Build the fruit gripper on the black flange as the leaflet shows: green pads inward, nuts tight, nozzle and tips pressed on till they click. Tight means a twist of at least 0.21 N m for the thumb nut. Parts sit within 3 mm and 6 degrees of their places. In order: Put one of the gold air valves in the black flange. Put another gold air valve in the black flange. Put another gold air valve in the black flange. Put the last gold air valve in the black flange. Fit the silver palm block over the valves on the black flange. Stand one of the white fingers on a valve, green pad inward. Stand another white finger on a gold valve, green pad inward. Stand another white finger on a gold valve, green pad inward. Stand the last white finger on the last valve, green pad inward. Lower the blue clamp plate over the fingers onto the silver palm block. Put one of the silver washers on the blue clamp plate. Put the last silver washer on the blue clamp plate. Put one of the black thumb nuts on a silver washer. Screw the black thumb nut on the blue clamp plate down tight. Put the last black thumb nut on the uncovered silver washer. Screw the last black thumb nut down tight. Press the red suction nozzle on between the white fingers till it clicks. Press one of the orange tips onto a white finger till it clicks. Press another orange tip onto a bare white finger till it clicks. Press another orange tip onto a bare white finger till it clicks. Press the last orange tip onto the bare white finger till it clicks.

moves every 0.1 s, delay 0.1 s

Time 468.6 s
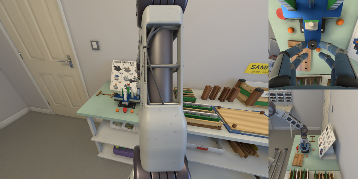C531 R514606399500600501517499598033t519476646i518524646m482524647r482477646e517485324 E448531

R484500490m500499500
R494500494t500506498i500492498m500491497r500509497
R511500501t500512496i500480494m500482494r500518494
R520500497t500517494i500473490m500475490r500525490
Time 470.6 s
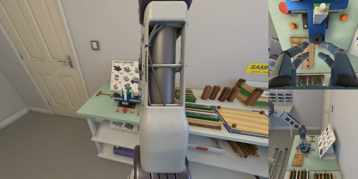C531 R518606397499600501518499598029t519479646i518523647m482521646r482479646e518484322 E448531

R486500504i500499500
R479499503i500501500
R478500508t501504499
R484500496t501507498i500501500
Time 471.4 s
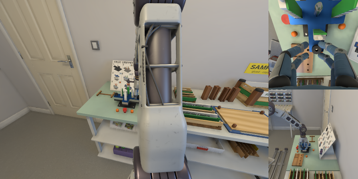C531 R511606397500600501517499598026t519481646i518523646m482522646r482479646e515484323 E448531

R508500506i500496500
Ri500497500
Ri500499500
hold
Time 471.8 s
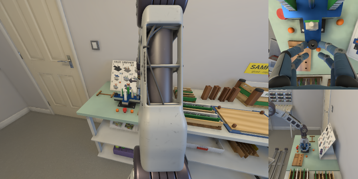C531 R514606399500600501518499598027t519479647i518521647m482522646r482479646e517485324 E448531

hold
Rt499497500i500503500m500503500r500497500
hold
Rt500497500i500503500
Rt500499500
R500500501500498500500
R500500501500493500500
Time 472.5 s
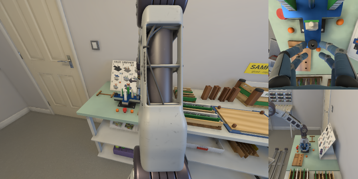C531 R514606399500600501517499598033t518475647i518524647m482524646r482476646e517485324 E448531

R500500502500486499500
R500500503500479499500
R499500504500476500500
R500500504500477500500
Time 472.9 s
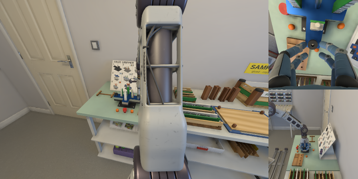C531 R514606400500600501495499600033t518475647i518525647m482524646r482476646e517485325 E448531

R500500503500482500500
R500500502500488500500
R500500501500494500500
R500500500
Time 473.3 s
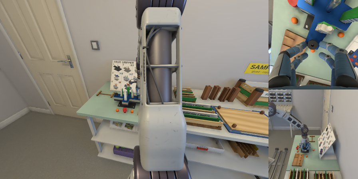C531 R514606402500600501472499596033t518475647i518525647m482524646r482476646e517486326 E448531

R500500500500499500500
hold
hold
hold
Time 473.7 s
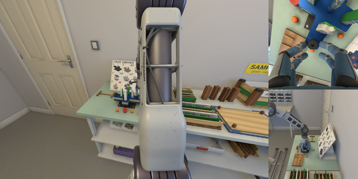C531 R514606402500600501471499596033t518475647i518524647m482524646r482476646e517486326 E448531

Rt500504500i500497500m500497500r500503500
Rt500507500i500493500m500494500r500507500
Rt500505500i500490500m500490500r500510500
Rt500500499i500495500m500496500r500505500
Rt500499499i500500499m500495500r500505500
Rt500509497i500491496m500493497r500507497
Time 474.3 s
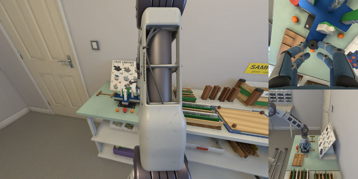C531 R514606402500600501471499596026t518478647i518519647m482517646r482484647e517486326 E448531

Rt500521493i500475489m500477490r500523489
Rt500530486i500461479m500466479r500534479
Rt500531484i500458475m500469479r500531479
Ri500459476m500473483r500527483
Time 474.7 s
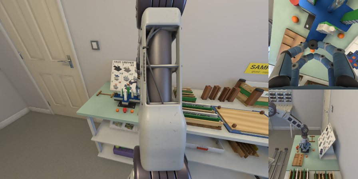C531 R514606401500600501471499596021t518481646i518518646m482505642r482495641e517486326 E448531

R499499499500505500500t501530485i500460477m500475484r500525484
R499499498500514500500i500461477
R499499497500521500500t501529486i500461478
R499499496500523501500
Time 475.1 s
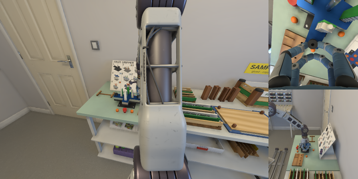C531 R514606401500600501479499598020t518481646i518517646m482505642r482496641e517486325 E448531

R499499497500519501500i500462478m500476485r500524485
hold
R500499500500503500500t500526487i500463479m500477486r500523486
Rt500526488i500463480m500478487r500522487
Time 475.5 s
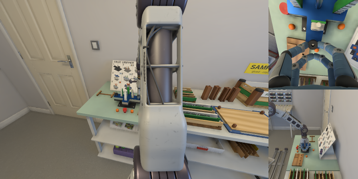C531 R514606400500600501503499600020t518482646i518517646m482505642r482496641e517485324 E448531

Rt500525488i500464480
Rr500521487
hold
R500500500500502500500
R500500500500505500500
R500499499500511500500i500465481m500479488r500521488
R500499498500519500500
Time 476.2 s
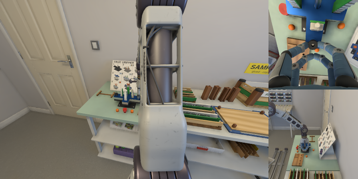C531 R514606400500600500508500600020t518482646i518517646m482505642r482495642e517485324 E448531

R499500497500524500500
R499500497500526500500
R498499497500527500500
R498499496500527500500
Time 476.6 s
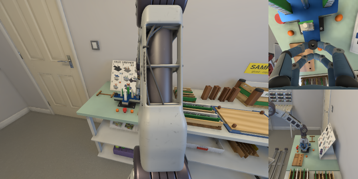C531 R514606398500600500539500592019t517482646i518517646m482506642r482496642e516485323 E448531

R498500497501527500500
R497500497501527500500t502524489i499466482r500520488
R498500498500522501500
R499500499500512501500
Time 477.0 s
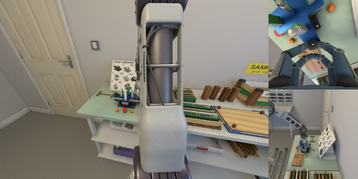C531 R513606397500600501566499575020t517482646i518517646m482506642r482496642e516484322 E448531

hold
Ri499466482m500480488
Ri499466482
Rt501513495i499482493m500489495r500510495
Rt500499500i500499500m500499500r500501500
Ri500501500m500501500r500499500
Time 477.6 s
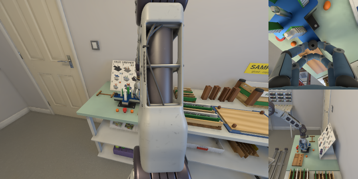C531 R513606397500600501573500568020t517481646i518517646m482506642r482495642e516484322 E448531

hold
Rt500500499m500500499r500500499
R500500500i500501500m500501500r500499500
Rt500496500i500504500m500505501r500495501
Rt501494501i500506500m500512503r500487503
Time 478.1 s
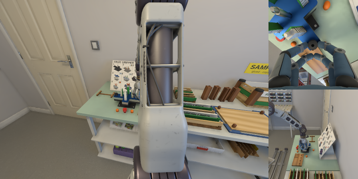C531 R513606397500600501573500568026t517478646i518520647m482508643r482493642e516484322 E448531

Rt502494500m500513503r500486503
Rt501498500i500502500m500511503r500488503
Rt501502500m500507502r500493502
Rm500504501r500496501
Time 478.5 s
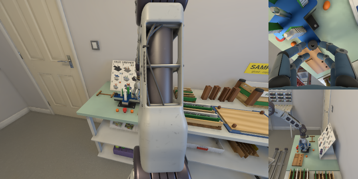C531 R513606397500600501574500568036t518473646i518525647m482520646r482480645e516484322 E448531

R500500500500498500500
R500500501500493500500r500498500
R501500502500486500500
R501500503500479499500
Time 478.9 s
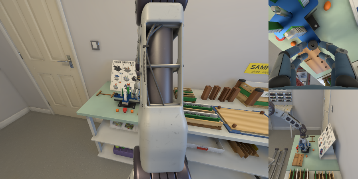C531 R513606397500600501569500572033t519475647i518525647m482524647r482476646e516484322 E448531

R502500504500471499500
R502500506500464500500
R502500506500462500500
R501500505500465500500
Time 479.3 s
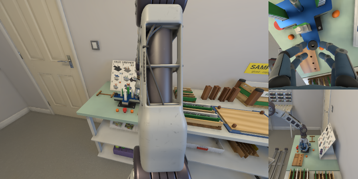C531 R513606399500600501539499592033t519475647i518525647m482524647r482475646e516485324 E448531

R501500504500470500500
R502500503500475500500
R501500503500482500500
R501500502500488500500
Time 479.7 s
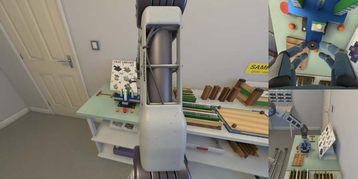C531 R514606400500600501495499600033t519475647i518525647m482524647r482475646e517485325 E448531

R500500501500494500500
hold
R500500500
hold
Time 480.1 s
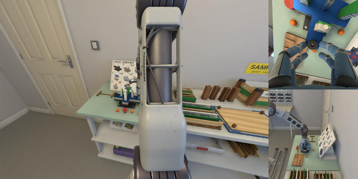C531 R514606401500600501484499599033t519475647i518525647m482524647r482475646e517485325 E448531

hold
Rt500504500i500497500m500497500r500503500
Rt500507500i500493500m500493500r500506500
Rt500505500i500490500m500495500r500510500
Rt499500500i500495500m500495500r500504500
Rt500499499m500495500r500505500
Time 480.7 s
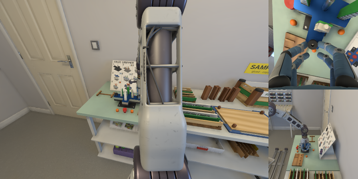C531 R514606401500600501484499599023t519479647i518519647m482519647r482482646e517485325 E448531

Rt500507498i500492497m500492498r500507498
Rt500520493i500476489m500478490r500523490
Rt500529486i500463478m500466479r500534479
Rt500531484i500460475m500469479r500531479
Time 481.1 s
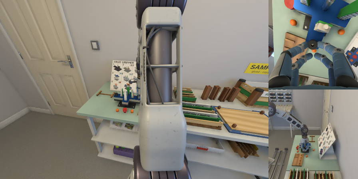C531 R514606401500600501484499599020t518481646i518517646m482506642r482494642e517485325 E448531

Rt500529485i500461477m500475484r500525484
R500499500500505500500t500528486i500462478m500476486r500523486
R500499498500514500500t500527487i500462479m500477486
R500499497500521500500i500463480m500477487r500522487
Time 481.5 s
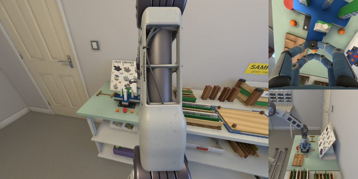C531 R514606401500600501489499599019t518482646i518517646m482505642r482495641e517485325 E448531

R500499497500523500500m500478487
R500500498500518500500i500464480
R500500499500510500500t502526488m500479488r500521488
Ri499465481
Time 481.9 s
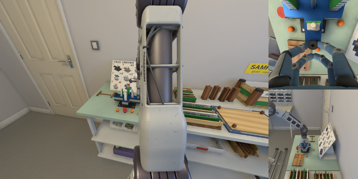C531 R514606399500600501515499599020t516482646i518517646m482505642r482495642e517485324 E448531

Rt502525488i499465481m500480488r500520488
Ri499465482
Rt502525489i499466482m500480489r500520489
Ri498466482
R500500500500505500500i498466482r500519489
R500500499500510500500i498466482m500481489
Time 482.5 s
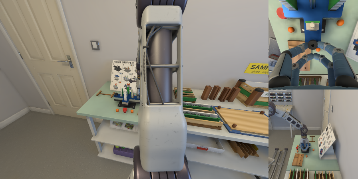C531 R514606399500600500517499599020t516481646i518517646m482505642r482495642e517485324 E448531

R500500498500516500500t503525489i498467483r500519489
R499500497500522500500t503524489i498467483
R498500496500526500500i497467483
R498500496500528500500i497467483m500482490r500518490
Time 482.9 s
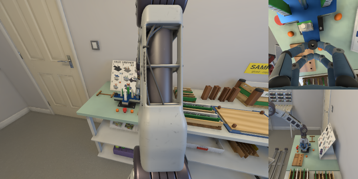C531 R514606398500600500542500591021t517481646i518518646m482505642r482495642e516485323 E448531

R498500497500522500500i497467483
R498500500501512501500i497467483
Rt502523490i497468483
Ri497468484r500517490
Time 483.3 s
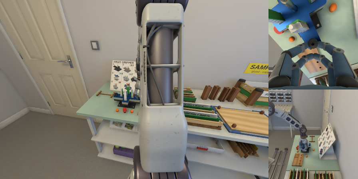C531 R514606397500600500559500581020t517482646i518517646m482505642r482495642e517484323 E448531

R497499503500501500500i496468484m500483490
Rt502522490i496468484r500517491
Ri496469484m500483491
Rt501512496i498483494m500491496r500509496
Rt500501500i500499500m500499500r500501500
Rt500499500i500501500m500501500r500499500
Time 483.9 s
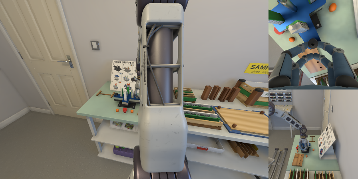C531 R514606397500600500560500580020t517481646i518517646m482505642r482495642e517484323 E448531

hold
R499500501t500500499i500500499m500500499r500500499
Rt500500499m500501499r500499499
Rt500496499i500504499m500505500r500495500
Rt501493500i500506500m500513503r500487503
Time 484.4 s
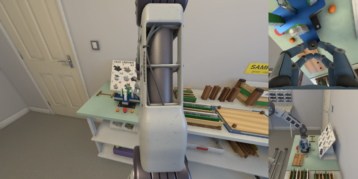C531 R513606397500600500560500580026t517479646i518520647m482508643r482493642e516484323 E448531

Rm500514503r500486503
Rt501498500i500503500m500512503r500488503
Rt501502500m500507502r500493502
Rm500504501r500496501
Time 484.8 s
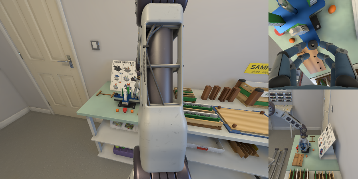C531 R513606397500600500560500580037t518473646i518525647m482521645r482480645e516484323 E448531

R500495500
R500486500r500498500
R500472499500498500500
R498458498500496500500
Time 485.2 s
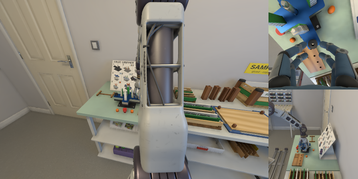C531 R513603398500600501560500580035t519475646i518525646m482524646r482476646e516484321 E448531

R494457495500488500500
R487469491500477500500
R482486487500468500500
R481496486500465500500
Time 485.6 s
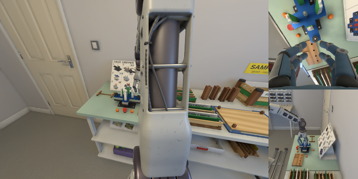C531 R511588395500600501545499589035t519475646i518526646m482524646r482475646e516480312 E448531

R481502486499464499500
R481503486499464499500
R480504486500464500500
R480503486500464501500
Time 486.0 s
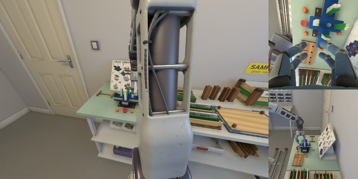C531 R502588389501600500489500599035t519475646i518526646m482524646r482475646e513478306 E448531

R480503486500464500500
R480503486500464500500
R481504486500464500500
R481504486499464500500
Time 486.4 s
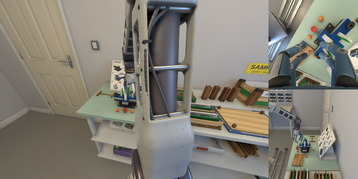C531 R494589383500600501442499581035t519475646i518526646m482524646r482475646e512477303 E448531

R481505486499465500500
R481509486500465500500
R483521489500469500500
R488541492500478500500
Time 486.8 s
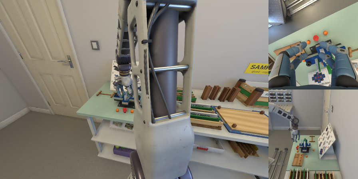C531 R487591378500600501412500548035t519475646i518526646m482524646r482475646e510476302 E448531

R493551496500488500500
R497548498
R500536500
R501524500500500501500
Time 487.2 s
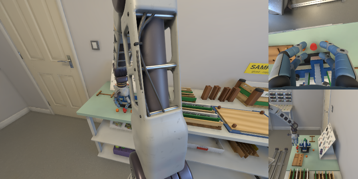C531 R483609375500600501404500528035t519475646i518526646m482525646r482475646e505480311 E448531

R500512500
R500505500
hold
R500500500
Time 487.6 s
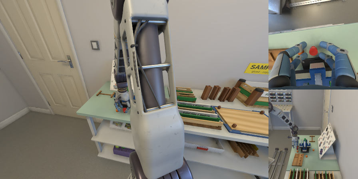C531 R483616375500600501404499528035t519475646i518526646m482525646r482475646e504482316 E448531

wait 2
R499507500
R499513500
R499515500
R500511500
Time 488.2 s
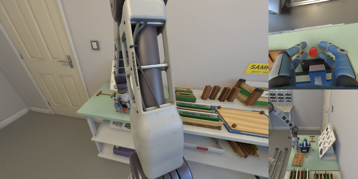C531 R483619375500600501404500528035t519475646i518526646m482525646r482475646e503483319 E448531

R500507500
hold
R500500500500501500500
hold
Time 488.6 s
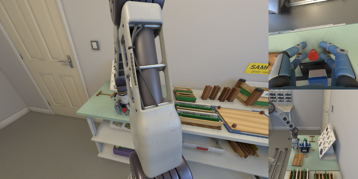C531 R483622375500600501404499528035t519475646i518526646m482525646r482475646e503484320 E448531

hold
Rt500487500i500511500m500491500r500509500
Rt500475501i500517502m500484495r500515496
Rt500476501i500517502m500484495r500516495
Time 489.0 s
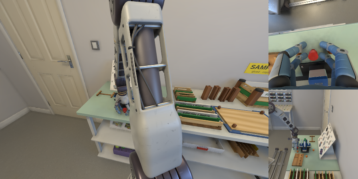C531 R483622376500600501404500529045t519469647i518530646m482521646r482478646e503484320 E448531

Rt500486500i500516500m500484494r500516494
Ri500511499m500484494
hold
hold
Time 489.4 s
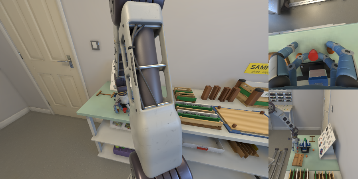C531 R483622376500600501404500529081t519450647i518547648m482519646r482480646e503484320 E448531

hold
hold
R500491500
R500480500
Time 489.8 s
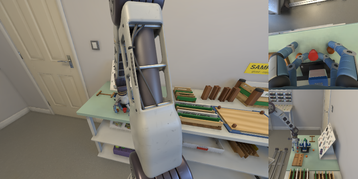C531 R483621375500600501404500529085t519450647i518550647m482519645r482480646e503484319 E448531

R500466499
R500456499
R500445500
R500441502499501499500
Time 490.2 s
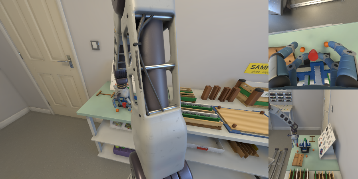C531 R483603375500600501404499529085t519450647i518550647m482519645r482480646e507478307 E448531

R501443511499507500500
R501450523500515500500
R502466537500524500500
R502482545500530500500
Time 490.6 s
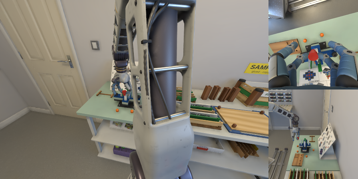C531 R483584382500600501409499542085t519450647i518550647m482519645r482480646e510476301 E448531

R502494546500530500500
R502499540500526500500
R501512527500518500500
R501522516500510500500
